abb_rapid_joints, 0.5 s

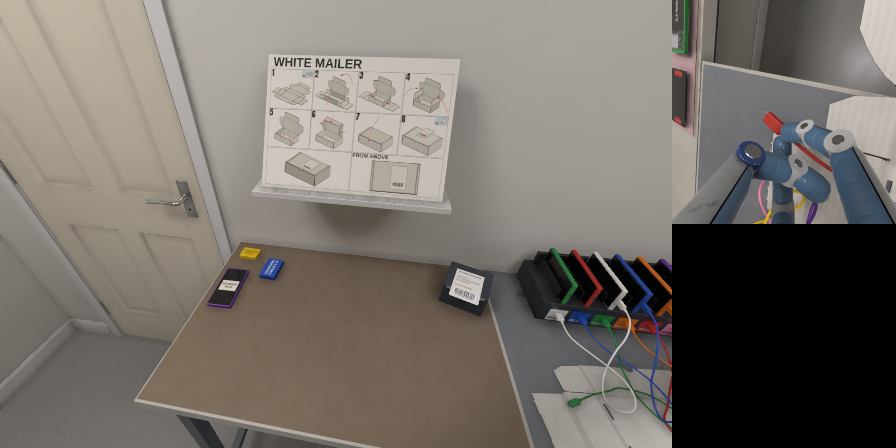R joints 69 67 19 43 127 -57 73, 304 -698 68, -22 -53 -82, 32 76 -57, 12, tips 0 28 100, 5 2 144, -8 3 144. Torso joints 530. Base. Camera 26 165 720, 79 14 -60, 17 -99 0
MoveAbsJ [69.0,66.8,19.3,43.2,126.6,-56.9,72.9], vmax, fine, tool0;
g_MoveTo 11.9;
Set_thumb [0.0,27.6,100.3];
Set_index [5.3,2.0,143.6];
Set_middle [-8.1,2.8,143.8];
Set_torso [530.5];
Set_base [0.0,0.0,0.0];

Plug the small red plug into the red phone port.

MoveAbsJ [61.1,55.5,11.2,66.0,113.3,-49.2,84.2], vmax, fine, tool0;
g_MoveTo 0.0;
Set_thumb [0.0,27.5,99.8];
Set_index [-1.7,0.7,140.0];
Set_middle [-3.2,2.8,141.4];
